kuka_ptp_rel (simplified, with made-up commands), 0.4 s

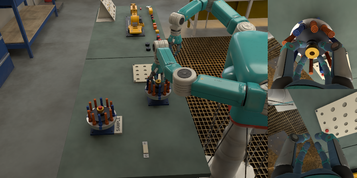R joints 97 80 -89 117 -76 80 -72, 408 -306 185, -1 0 -100, 59 -80 0, 21, tips 0 -17 123, 17 0 123, 0 17 123, -17 0 123. L joints 91 7 -67 60 -97 93 102, 476 -67 131, 1 1 -100, 85 53 1, 43, tips 0 28 123, 28 0 123, 0 -28 123, -28 0 123. Torso joints 416. Base. Camera 396 964 890, 16 -77 -62, -98 -19 -2

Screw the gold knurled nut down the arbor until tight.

R: PTP_REL {A1 0.07, A2 0.04, A3 0.04, A4 0.00, A5 0.06, A6 0.07, A7 -0.01}
R: GRIP(20.7)
L: PTP_REL {A1 -1.09, A2 -0.44, A3 2.03, A4 -0.19, A5 -1.92, A6 1.22, A7 47.11}
L: GRIP(29.5)
L: SET_thumb({thumb_x 0.0, thumb_y -11.3, thumb_z 0.1})
L: SET_index({index_x -4.6, index_y 0.0, index_z 0.1})
L: SET_middle({middle_x 0.0, middle_y 5.1, middle_z 0.1})
L: SET_ring({ring_x 10.1, ring_y 0.0, ring_z 0.1})
